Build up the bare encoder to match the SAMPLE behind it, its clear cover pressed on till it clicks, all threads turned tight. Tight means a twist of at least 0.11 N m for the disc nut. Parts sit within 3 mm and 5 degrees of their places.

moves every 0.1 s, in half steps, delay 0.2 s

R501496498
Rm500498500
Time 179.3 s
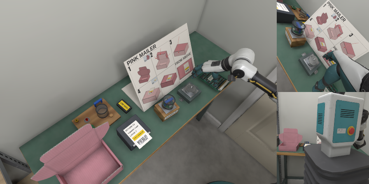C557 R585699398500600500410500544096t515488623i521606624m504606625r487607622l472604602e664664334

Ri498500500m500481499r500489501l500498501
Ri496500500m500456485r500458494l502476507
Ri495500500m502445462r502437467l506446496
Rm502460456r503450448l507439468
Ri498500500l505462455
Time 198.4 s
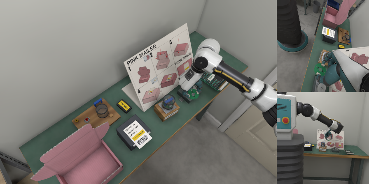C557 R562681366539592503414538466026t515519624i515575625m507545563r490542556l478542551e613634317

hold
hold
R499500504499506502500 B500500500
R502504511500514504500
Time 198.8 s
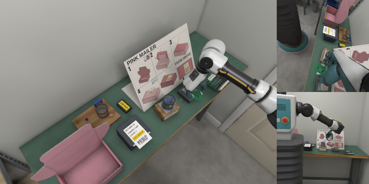C557 R565681366539592503414538467026t515519624i515575625m507545563r490542556l478542551e616634315

R506512524499524508500
R506518534500532511500
R508524548500544517500
R511528555501552520500
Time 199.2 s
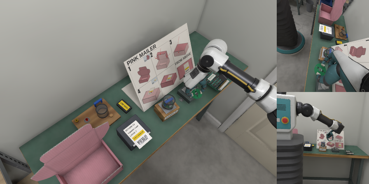C557 R565683369536593497409534478026t515519624i515575625m507545563r490542556l478542551e616634315

R516532561501558522500
R516532561500560523500
R518532560502562524500
R520534556502560524500
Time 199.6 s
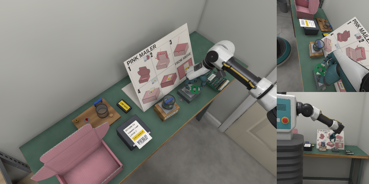C557 R567690381519597486403521513026t515519624i515575625m507545563r490542556l478542551e616634315

R519534547502554522500
R515534540504546518500
R513532528503536514500
R510528519503526510500
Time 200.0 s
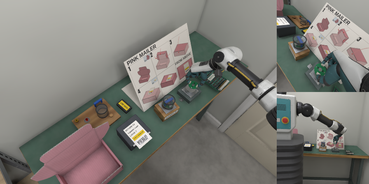C557 R570698392497599483414506551026t515519624i515575625m507545563r490542556l478542551e616635314

R505520508502514505500
R501512503501506503500
R498504499
R499500497
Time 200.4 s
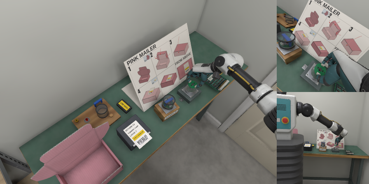C557 R571704397488598485423500564026t515519624i515575625m507545563r490542556l478542551e615638313

hold
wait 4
R500494496
hold
R500494496
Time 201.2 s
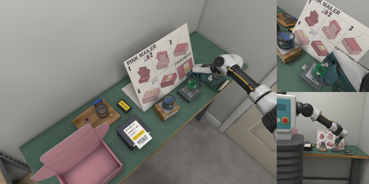C557 R571705397488598486423500564026t515519624i515575625m507545563r490542556l478542551e614639313

hold
hold
R498502495498504499500
R498508493499506497500
R496508492
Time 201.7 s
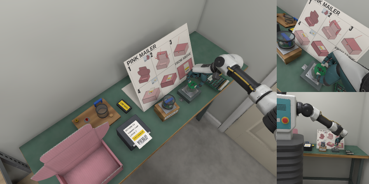C557 R571704397488598486423500564026t515519624i515575625m507545563r490542556l478542551e614638313

R498504495
R499506497t500512498r500501500
R499510497498500499500
R498510495
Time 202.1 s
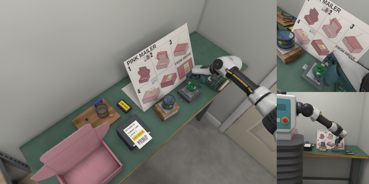C557 R571706396488598485425501566026t515519624i515575625m507545563r490542556l478542551e614639313

R498508495
R500510496
R499510497
R499506497
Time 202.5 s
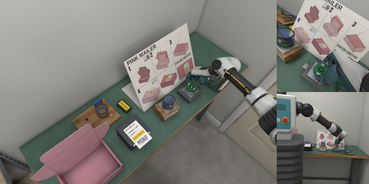C557 R571709396489598484425502566026t514519624i515575625m507545563r490543556l478542551e612641313

R501502498
hold
hold
hold
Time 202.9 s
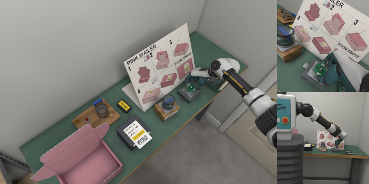C557 R571711396489598484425502566026t514519624i515575625m507545563r490543556l478542551e610642313

Rt501506499i501494499
Rt500499500i500499500
Rt500498500i500502500
Rt500496500i500504500
Rt500496500i500505500
Rt500496500i500503500m500500501r500500501l500500501
R498496495m500499505r500499502l500498503
Rt501499500m500498507r500498506l501497504
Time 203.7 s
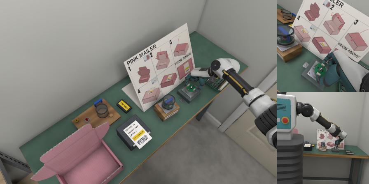C557 R571711396489598484425502566031t514516624i515578625m507545563r490543556l478542551e610642313

R500494496m500498508r500499504l500499504
R500488496i500501500m500500506l500500503
R499480497m500500504r500500502l500500502
R501472498
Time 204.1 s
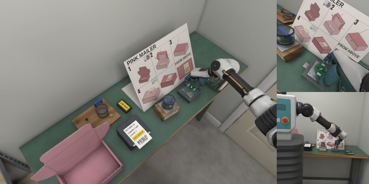C557 R571711396489598484425502566034t515513624i515580625m507543570r490541561l478539555e610642313

R501470496r500500502l501500502
R500472496m500500501r500500502
R498480495l500500502
Rr500500502
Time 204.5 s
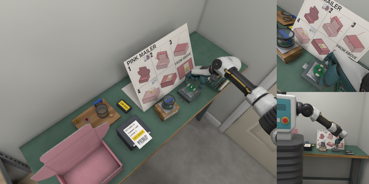C557 R571708396489598484425502566034t515513624i515581625m507543574r490541563l478539557e613640313

Rl500500501
Rr500499501l501500501
Rr500499501
hold
Rt500497501i500504501
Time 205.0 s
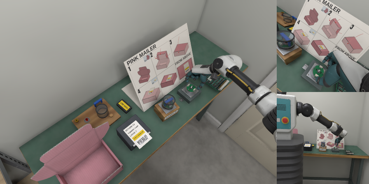C557 R571705396489598484425502566034t515513624i515581625m507543574r490541565l479539559e614639313

Rt500490501i500512501
Rt500482500i500519500
Rt500480498i500519498
Rt500485498
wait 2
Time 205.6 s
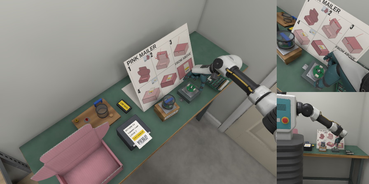C557 R571705396489598484425502566061t515496625i515601625m507543574r490540566l479539559e614639313

hold
R491488495t500505501i500495501
R480480490500496500500t500511501i500488501
R463470484498492499500t500514501i500488501
R446462478496488499500t500512496i500492498
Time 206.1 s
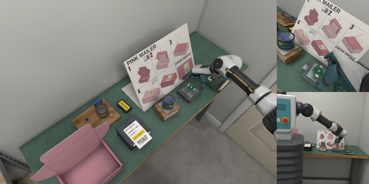C557 R571705396488598484425502566069t515489623i515603625m507543574r490540566l479539559e614639313

R428452469496484499500t500511490i500491489
R414448462496482499500t501513483i501488483
R407450452495480496500t501510486i501490485
R404456447495480496500t501512491i501491492
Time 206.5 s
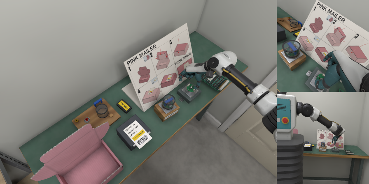C557 R561698392491598482420503560043t515507621i515587623m507543574r490540566l479539559e614639313

R404462443497482497500t501510497i501490498
R403470438499482497500t501505499i501494499
R405478435499484497500t500501500i501495500
R406484433499486497500i501497500
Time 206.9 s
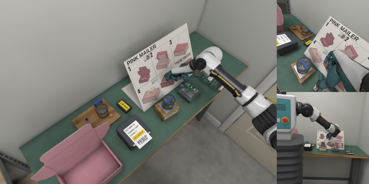C557 R544690383495598478413507549024t517520607i516574608m507543574r490540566l479539559e607644313

R406490433500488500500t500501500i500497500
R410494437500488500500t500503500
R421498443500490500500
R435498452501492503500t500502499i500497499m500500499r500500499
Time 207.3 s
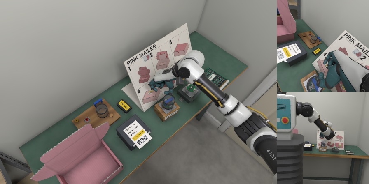C557 R523687368500597478408509539017t517523606i518567608m507543574r490540566l479539559e594654310

R452498463t500502500i500500501m499500500r499500500
R470498476499498502500t500501499i500498499
R486498486t501501500i500501500
Rt500501500
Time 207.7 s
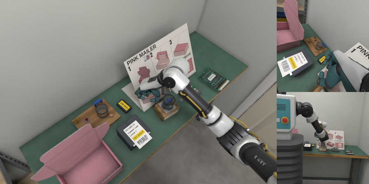C557 R509687359500598478406507534013t517526606i517565607m506543574r490540566l479539559e582661304

Rr501500500
R501496498
Rm501500500
hold
hold
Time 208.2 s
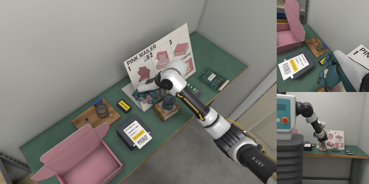C557 R507687357500597477406507533012t517528606i518566607m506543574r491540566l479539560e580662304

R501498498
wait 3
B503499504
B512498518
B523496535
B531495547
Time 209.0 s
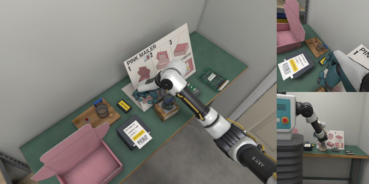C557 R506687357499597477406507533012t517528606i518566607m507543574r491540566l479539560e579662304

B533495550
B529496544
B519497530
hold
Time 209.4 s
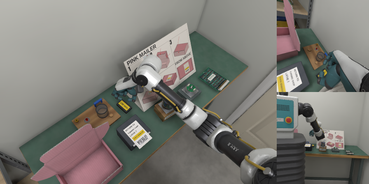C557 R485687359502597478403507523012t517528606i518566607m507543574r491540566l479539560e559662316

hold
hold
hold
hold
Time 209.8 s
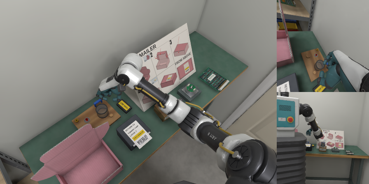C557 R470687359504597478402508516012t517528606i518566607m507543574r491540566l479539560e553662320

hold
hold
hold
hold
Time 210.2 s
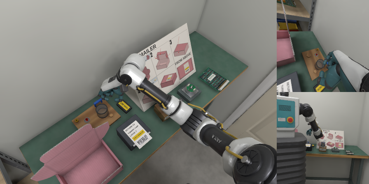C557 R470687359504597478402507516012t517528606i518566607m507543574r491540566l479539560e551662319

R496500494
R482510496
R464522493500498500500
R452532491
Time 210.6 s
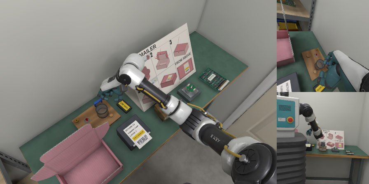C557 R470687359504597478402507516012t517528606i518566607m507543574r491540566l479539560e551662319

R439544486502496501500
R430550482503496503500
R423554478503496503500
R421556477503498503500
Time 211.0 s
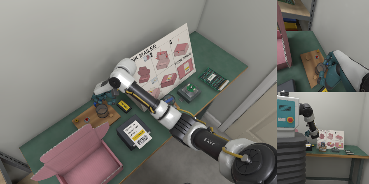C557 R461694358504597478401507515012t517528606i518566607m507543574r491540566l479539560e540663314

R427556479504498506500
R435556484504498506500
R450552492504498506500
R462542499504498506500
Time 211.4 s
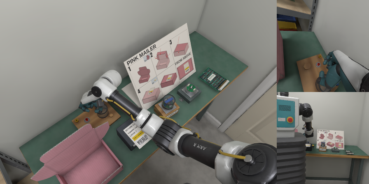C557 R445706354502598479401505512012t517528606i518566607m507543574r491540566l479539560e525662307

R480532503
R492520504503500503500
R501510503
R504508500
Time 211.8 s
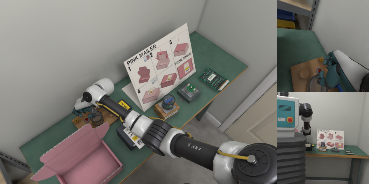C557 R436716353499598480401501511012t517528606i518566607m507543574r491540566l479539560e516657307

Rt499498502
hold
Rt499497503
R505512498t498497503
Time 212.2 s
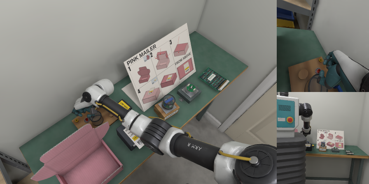C557 R435717354498598482401500511011t518529605i518566607m507543574r491540566l479539560e515656307

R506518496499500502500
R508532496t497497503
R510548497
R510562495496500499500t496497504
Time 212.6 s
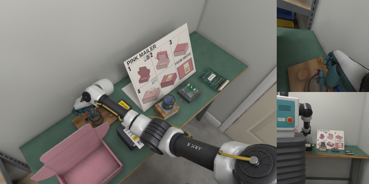C557 R435717354498598482401500511011t519528605i518566607m507543574r491540566l479539560e515656307

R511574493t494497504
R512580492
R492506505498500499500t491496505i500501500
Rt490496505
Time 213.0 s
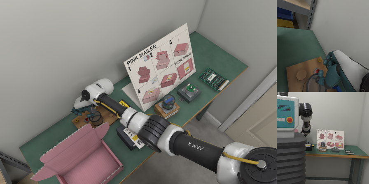C557 R435717356498598482401500511012t522528604i518566607m507543574r491540566l479539560e511650310

Rt490496505
hold
Rt494499501
R514512492501500503500
